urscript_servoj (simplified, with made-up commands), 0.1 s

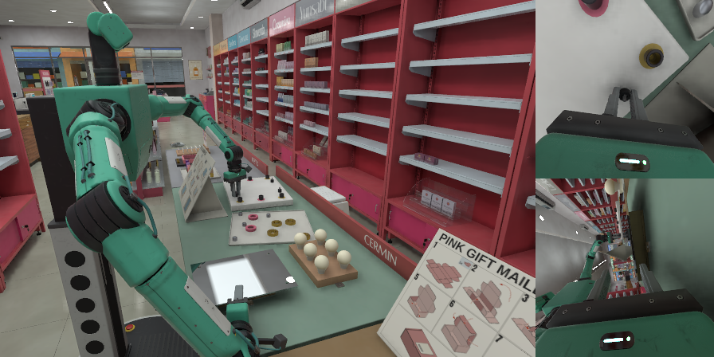R joints 49 70 -107 64 8 88 -58, 415 -478 67, 12 99 -10, 2 -10 -99, 55. L joints 86 62 -124 109 74 -55 -4, 477 366 49, 0 0 -100, -84 -54 0, 20. Torso joints 755. Base. Camera 371 -1176 618, 16 94 -30, 98 -18 -2
right: servoj([0.8576, 1.2267, -1.8625, 1.1219, 0.1426, 1.5413, -1.0047])
right: rq_move(128)
left: servoj([1.5078, 1.0782, -2.1653, 1.8979, 1.2928, -0.9655, -0.0785])
left: rq_move(209)
set_torso([0.755])
set_base([0.000, 0.000, 0.0000])

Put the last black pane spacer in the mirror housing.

right: servoj([0.8541, 1.2197, -1.8534, 1.1652, 0.1409, 1.4913, -1.0065])
left: servoj([1.5223, 1.0894, -2.1597, 1.9130, 1.3009, -0.9837, -0.0822])
left: rq_move(186)
set_base([0.000, 0.000, -0.0003])
